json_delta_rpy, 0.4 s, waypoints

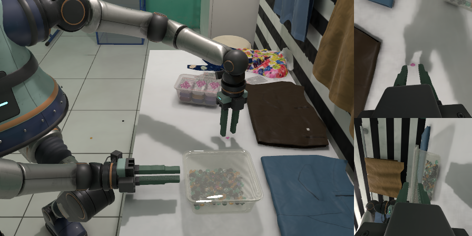R 412 261 66, 67 74 -1, -1 -1 -100, 20. L 366 534 32, 0 0 -100, -33 -95 0, 25. Camera 840 -161 656, -58 58 -57, 71 71 0

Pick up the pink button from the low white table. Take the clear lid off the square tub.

{"right": {"position": {"x": 9.9, "y": 9.4, "z": -0.7}, "rotation": {"roll": -0.1, "pitch": 0.0, "yaw": 0.1}}, "left": {"position": {"x": 0.7, "y": 0.3, "z": -18.9}, "rotation": {"roll": 0.1, "pitch": 0.0, "yaw": 0.0}}}
